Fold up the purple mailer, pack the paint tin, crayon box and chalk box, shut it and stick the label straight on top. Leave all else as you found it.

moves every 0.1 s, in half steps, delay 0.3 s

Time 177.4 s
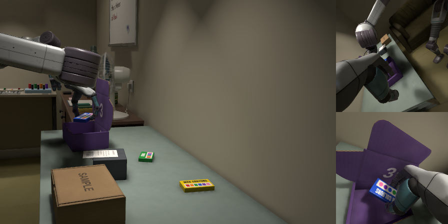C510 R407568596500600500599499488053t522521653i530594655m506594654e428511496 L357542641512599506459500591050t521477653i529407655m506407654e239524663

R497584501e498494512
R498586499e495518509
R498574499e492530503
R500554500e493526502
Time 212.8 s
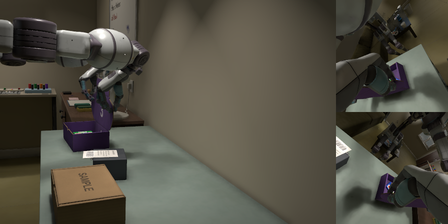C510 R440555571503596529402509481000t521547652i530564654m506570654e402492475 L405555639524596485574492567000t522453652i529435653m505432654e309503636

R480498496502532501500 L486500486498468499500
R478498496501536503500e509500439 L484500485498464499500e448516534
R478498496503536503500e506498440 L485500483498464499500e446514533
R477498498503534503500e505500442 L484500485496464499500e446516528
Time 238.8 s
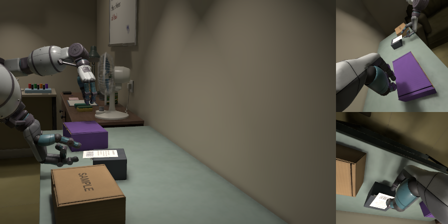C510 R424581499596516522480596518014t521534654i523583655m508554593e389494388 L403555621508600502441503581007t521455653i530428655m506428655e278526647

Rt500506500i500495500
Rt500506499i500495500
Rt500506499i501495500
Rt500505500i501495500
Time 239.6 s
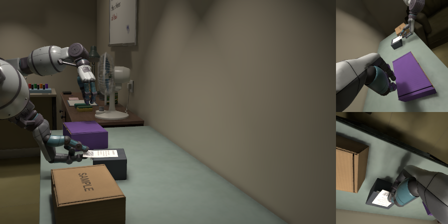C510 R429581500596516522480596518000t522548653i525571655m508554593e389493389 L403555621508600502441503581007t521455653i530428655m506428655e278526647

Rt501508497i501493497m500500497
Rt501511496i502491496m500499496
Rt501509497m500500496
Rm500500496
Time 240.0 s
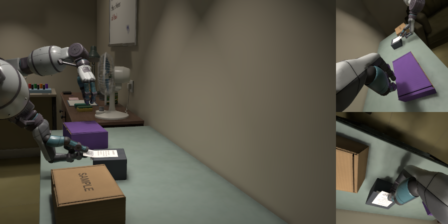C510 R429581500596516522480596518000t521549653i525568655m508554592e389493389 L403555621508600502441503581007t521455653i530428655m506428655e278526647

R498498499m500500496
R490482498m500500496
R480462496m500500496
R466444493t501506498i501494498m501500496
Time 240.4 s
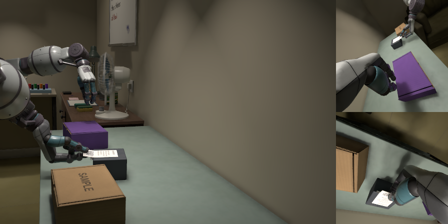C510 R429581500596516522480596518000t522551653i525567655m508554587e389493389 L403555621508600502441503581007t521455653i530428655m506428655e278526647

R458432492499500502500t500505499m501500496
R451432515499496502500t500504499i500495498m500501497
R448440544499494502500t500505498i500494498e520472536
R458462576499494504500t501507498i501493498m500502499 L501502503
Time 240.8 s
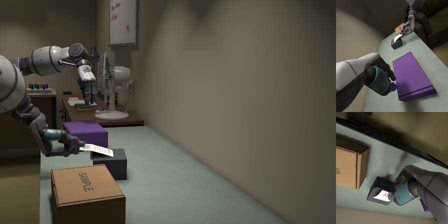C510 R424572499596517522479596518000t522551653i525567655m509554582e387489385 L403555621508600502441503581007t521455653i530428655m506428655e278526647

R468488599499494504500i501492498m500501499
R475504608499494504500
R477504609499494504500t501504499i500496498e549496622
R476502606498492506500t501503499i500497499m500500501
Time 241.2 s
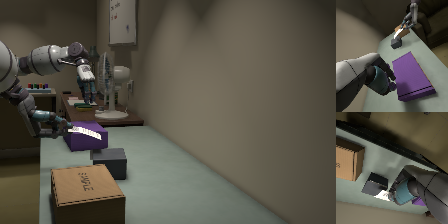C510 R414561510595519526476596516000t521551653i525567655m509555579e394485398 L403555621508600502441503581007t521455653i530428655m506428655e278526647

R476502606499492504500m500499503
R476504606499492504500
R476506606500492504500m500499503e517502610
R478504607500492506500i501496498
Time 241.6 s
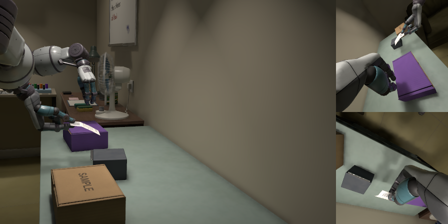C510 R408562533593522531473595513000t521551653i525568655m509556579e403485423 L403555621508600502441503581007t521455653i530428655m506428655e278526647

R478502607499492504500
R476504606499492504500t501505498i501495498
R476504606500492504500t501503499i500496499m500501499e498502600
R477504605500492504500t501504499i500495499
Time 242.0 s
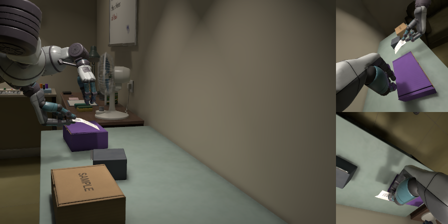C510 R403563557590525535469595511000t521551653i525567655m509554583e405486447 L403555621508600502441503581007t521455653i530428655m506428655e278526647

R477504603499492504500t501505499i501494498m500501498
R481502587499494504500t501507498i501493498m500500498
R485502565500494504500t502508498m500500498
R491502535t502508497i502492497m500500498
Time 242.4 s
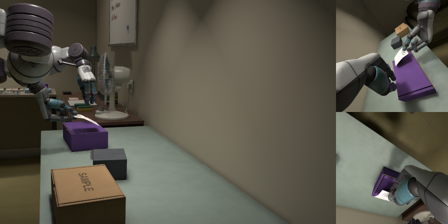C510 R398565580588528539466594508000t521550653i525567655m509555582e404487469 L403555621508600502441503581007t521455653i530428655m506428655e278526647

hold
Rt501507498i501493498
Rt501504499i500496499
Rt501503499m500500502 L501502498
